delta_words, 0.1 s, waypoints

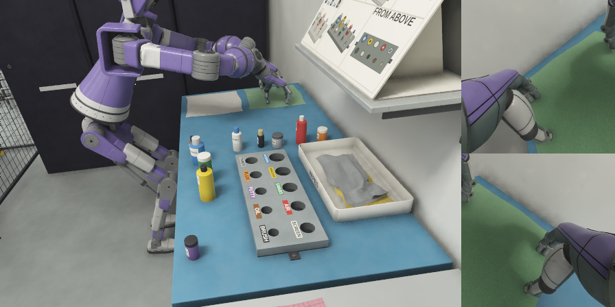R 159 577 1366, 0 100 0, 100 0 7, 62, tips 15 9 125, 21 86 125, 4 86 126, -13 86 122. L 147 577 1555, 1 100 1, -100 1 -7, 62, tips 15 -8 125, 21 -85 125, 4 -86 126, -12 -86 122. Base. Camera 597, -4 52 85, 100 8 0

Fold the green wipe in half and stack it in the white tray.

R right 1 down 2 near 1 open 1t500500500i500500500m500500500r500500500 L down 1 open 1t500500500i500500500m500501500r500500500 B500500500
